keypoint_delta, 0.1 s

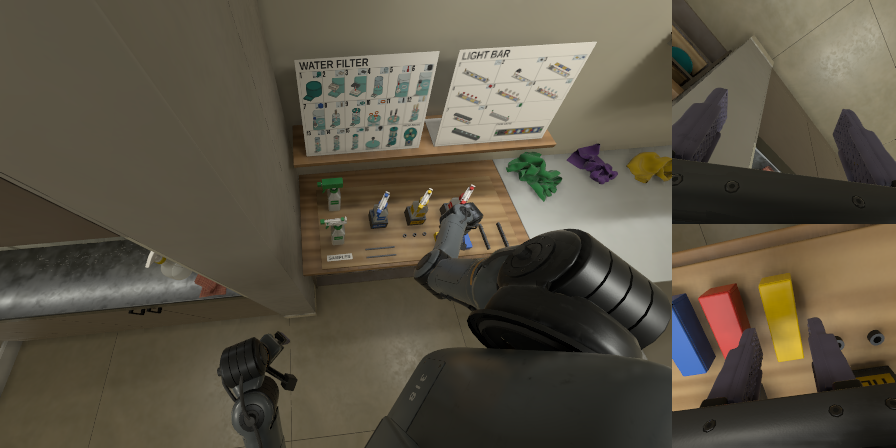R 456 960 393, 0 100 0, -100 0 -9, 42. L -173 739 -35, 0 100 0, -64 0 -77, 94. Base. Head -50 65. Camera 1886, 0 90 43, 100 0 0

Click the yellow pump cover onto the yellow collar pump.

R501516501 L500500500
